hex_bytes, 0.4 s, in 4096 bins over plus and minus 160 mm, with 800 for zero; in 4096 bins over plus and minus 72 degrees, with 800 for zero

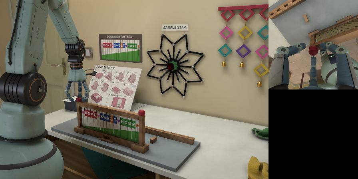R -280 327 1166, 0 100 0, 5 0 -100, 47, tips 0 -32 146, 28 14 146, -27 17 146. Base. Camera 522, 0 24 97, 100 2 0

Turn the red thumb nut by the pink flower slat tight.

8008027B78008008009D68008008008008008008107F9807800800800
